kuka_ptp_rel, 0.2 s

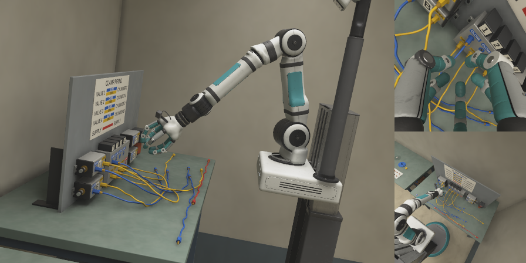R joints -17 6 132 82 -8 27, 595 127 198, 69 6 -72, -5 -99 -13, 36, tips 0 -26 147, 24 -8 147, 16 21 146, -15 21 147, -25 -8 147. Torso joints 702. Base. Camera 285 1620 565, 9 -98 -19, -98 -12 15

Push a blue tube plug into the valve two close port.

PTP_REL {A1 5.35, A2 -1.08, A3 1.27, A4 -9.34, A5 4.91, A6 -13.87}
GRIP(36.8)
